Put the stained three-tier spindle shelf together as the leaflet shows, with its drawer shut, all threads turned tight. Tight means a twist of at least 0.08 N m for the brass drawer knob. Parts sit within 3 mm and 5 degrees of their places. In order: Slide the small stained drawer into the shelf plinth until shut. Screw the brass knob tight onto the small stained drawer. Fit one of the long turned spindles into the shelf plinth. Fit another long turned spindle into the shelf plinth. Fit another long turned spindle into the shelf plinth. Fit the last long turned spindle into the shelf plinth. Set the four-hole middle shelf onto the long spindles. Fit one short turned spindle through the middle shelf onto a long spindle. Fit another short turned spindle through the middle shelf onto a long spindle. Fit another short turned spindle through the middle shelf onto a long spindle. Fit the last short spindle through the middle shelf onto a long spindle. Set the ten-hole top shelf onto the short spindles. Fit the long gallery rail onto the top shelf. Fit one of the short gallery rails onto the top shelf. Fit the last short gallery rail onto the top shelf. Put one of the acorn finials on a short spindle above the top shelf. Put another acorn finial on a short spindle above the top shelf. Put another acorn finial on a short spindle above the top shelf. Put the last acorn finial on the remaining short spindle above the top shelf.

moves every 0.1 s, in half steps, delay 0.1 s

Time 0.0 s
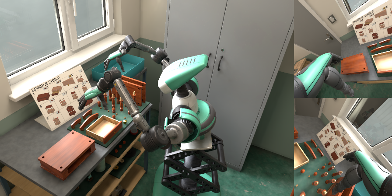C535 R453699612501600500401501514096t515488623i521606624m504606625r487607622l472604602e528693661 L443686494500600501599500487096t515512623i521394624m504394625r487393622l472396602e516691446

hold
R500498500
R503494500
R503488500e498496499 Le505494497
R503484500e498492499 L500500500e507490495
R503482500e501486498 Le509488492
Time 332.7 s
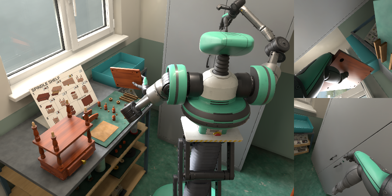C535 R628639643500600499496501600096t515488623i521606624m504606625r487607622l472604602e682633567 L485735641415504553447501415008t520462624i522438625m503440624r488441621l473440609e487711517

L496414492505516484500
L496414489506522479500
L496414489507524475500e444424473
L494416488508526473500e449418471
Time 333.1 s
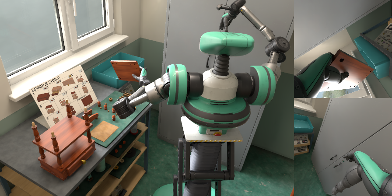C535 R628639643500600499496501600096t515488623i521606624m504606625r487607622l472604602e682633567 L484716639425516565437514424008t520462624i522438625m503440624r488441621l473440609e474697511

L496416489508526473500
L499418489507526472500
L503418490507526472500
L510418490508528473500
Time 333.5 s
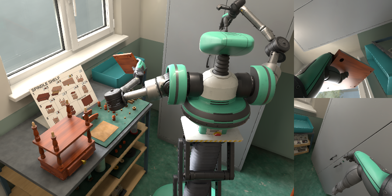C535 R628639643500600499496501600096t515488623i521606624m504606625r487607622l472604602e682633567 L485700637444526578428531438008t520462624i522438625m503440624r488441621l473440609e466681506

L516420493508528473500
L521420496508526473500
L525420497507526472500
L534424496507526472500
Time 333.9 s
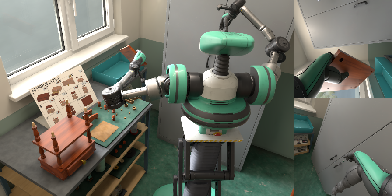C535 R628639643500600499496501600096t515488623i521606624m504606625r487607622l472604602e682633567 L489687637463531588425546452008t520462624i522438625m503440624r488441621l473440609e465678502

L539428496508526473500
L543434494508528473500
L546438491507528472500
L548446485506530474500
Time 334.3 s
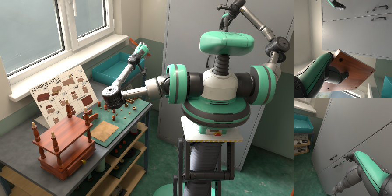C535 R628639643500600499496501600096t515488623i521606624m504606625r487607622l472604602e682633567 L500671636491533594430565471008t520463624i522439625m503440624r488442621l473440609e465678503

L549452480504530475500t498481492i499514495
L546460475502530476500
L547466471499532476500
L546472465500532477500
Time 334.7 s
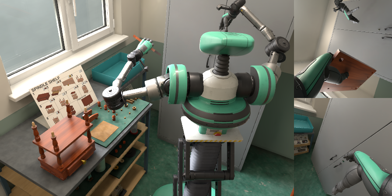C535 R628639643500600499496501600096t515488623i521606624m504606625r487607622l472604602e682633567 L511663631518533593437577485009t520464624i522440625m503441624r488442620l473440609e466680504

L544478464499532479500
L542482464498530480500
L536484468499528482500e507522503
L526488477500520487500e508522506
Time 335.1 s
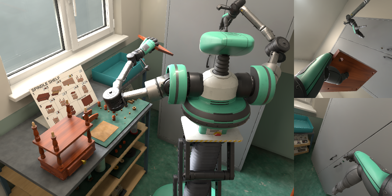C535 R628639643500600499496501600096t515488623i521606624m504606625r487607622l472604602e682633567 L520659624542530586447585496009t520464624i522440625m503441624r488442620l473440609e467683504

L516492487501512493500e505514504
L508496493501506496500e502504501
Le502504501
hold
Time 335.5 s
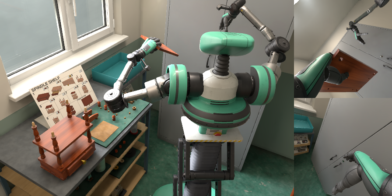C535 R628639643500600499496501600096t515488623i521606624m504606625r487607622l472604602e682633567 L522659622548529583450587499009t520464624i522440625m503441624r488442620l473440609e467684505

hold
B500501501
B499504504
B497509510
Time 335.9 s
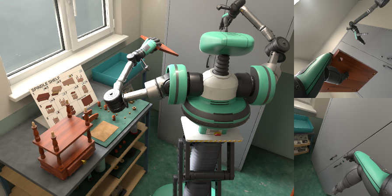C535 R628639643500600499496501600096t515488623i521606624m504606625r487607622l472604602e681633568 L522659622547529583450587498009t520464624i522440625m503441624r488442620l473440609e466684504

B495514515
B494519520
B492524525
B490529530
